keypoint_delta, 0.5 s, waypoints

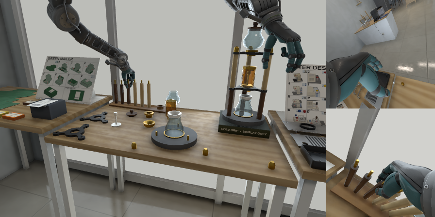R -220 268 1260, 2 100 6, 30 -6 95, 15, tips 15 32 124, 24 61 125, 6 62 125, -10 40 63. L 362 72 646, -1 100 0, -45 0 89, 69, tips 15 -5 125, 24 -89 126, 6 -89 125, -10 -40 66. Base. Camera 1146, 0 32 95, 100 -1 0

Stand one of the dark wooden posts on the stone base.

R495437473503500515499502485t501513496i499493498m500493497r500501494 L500500500502500495498500503t500500500i500500500m500499500r500500500 B500500500
